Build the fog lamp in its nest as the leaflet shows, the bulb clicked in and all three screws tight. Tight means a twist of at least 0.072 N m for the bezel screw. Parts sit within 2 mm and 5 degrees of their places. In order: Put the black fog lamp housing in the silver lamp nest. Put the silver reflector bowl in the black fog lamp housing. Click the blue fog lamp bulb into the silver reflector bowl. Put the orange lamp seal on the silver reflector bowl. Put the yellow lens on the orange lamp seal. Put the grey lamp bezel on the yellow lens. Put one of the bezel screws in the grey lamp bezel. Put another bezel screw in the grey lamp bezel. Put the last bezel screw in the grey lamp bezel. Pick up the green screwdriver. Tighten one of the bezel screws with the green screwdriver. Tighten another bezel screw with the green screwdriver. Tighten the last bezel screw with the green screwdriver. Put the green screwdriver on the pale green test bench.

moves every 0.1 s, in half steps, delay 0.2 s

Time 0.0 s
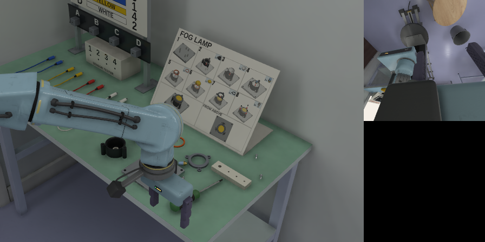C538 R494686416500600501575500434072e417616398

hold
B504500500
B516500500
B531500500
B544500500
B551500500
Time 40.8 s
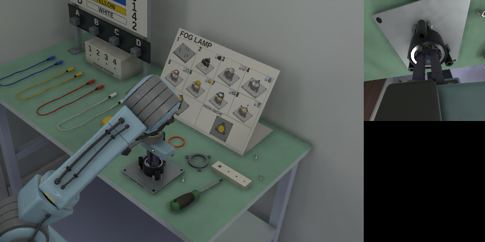C538 R487749516503600499575497434010e489648452

R500506500
R500502500
R500498500
R500492500
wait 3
R499502502
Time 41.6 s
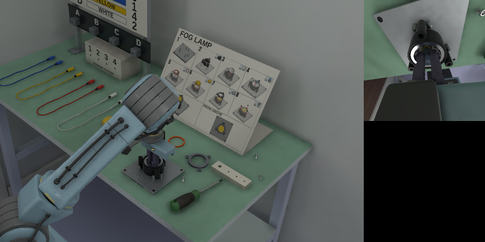C538 R487748516502600499575497433010e489647452

hold
R500504500
R500504500
hold
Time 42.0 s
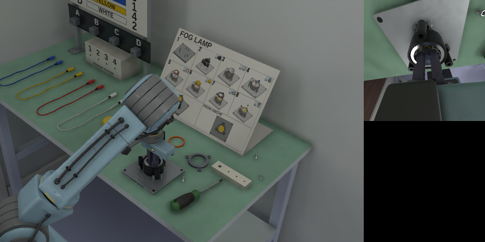C538 R487748516502600499575497433010e489648452

hold
R500502500500500500514
R500502500500500500503
hold
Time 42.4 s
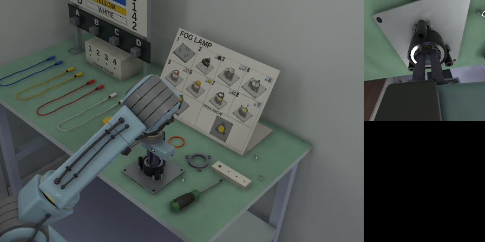C538 R487748516502600499575498434011e489648452

R499502502
R499496502
R500490500
R500480500
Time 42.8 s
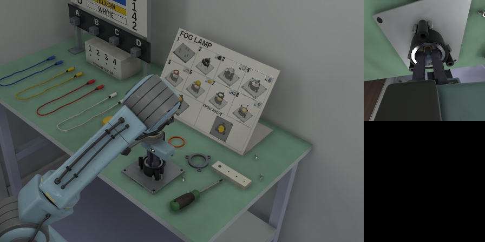C538 R487749517502600499575498434013e489648452

R500470500
R500470500
R500476500e496494489
R500486500
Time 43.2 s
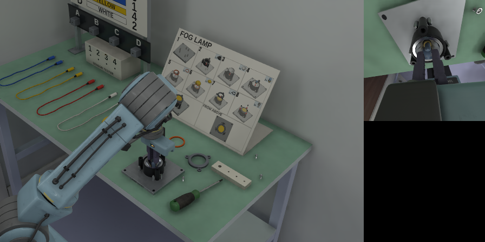C538 R487743517502600499575497434013e488646451

hold
hold
hold
R504500511500500500540
R506500523500498500540
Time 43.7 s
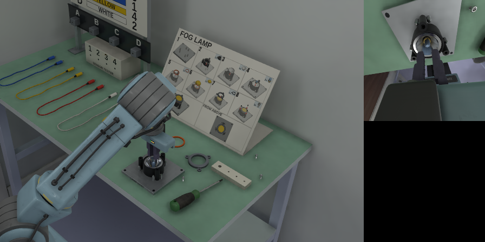C538 R487741517502600499575498433013e487644449

R512502544500498500540
R520504563500498500540
R526510584499496502531
R529518592e515560570
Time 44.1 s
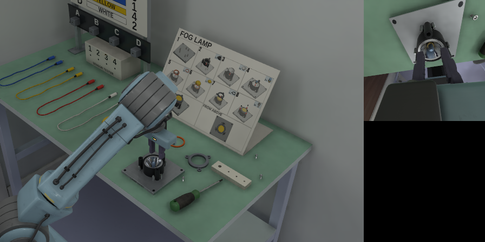C538 R488741522502600499575498434035e488647453

R528522594502496501500
R528526594
R525524586502498501500
R521522575502496501500
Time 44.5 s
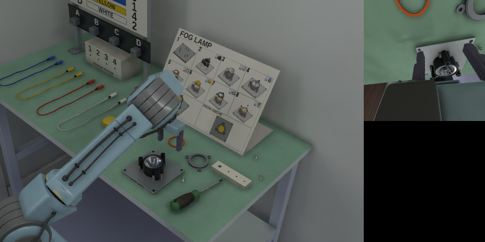C538 R494744541501600499577499436066e490659468

R516514550
R508508529
R505502513
hold
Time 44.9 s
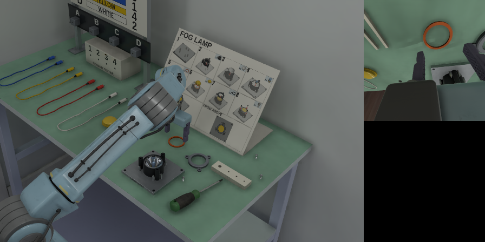C538 R499749557500600500579500438066e489670481

hold
R500500500
R500502500
R500508500
R500514500
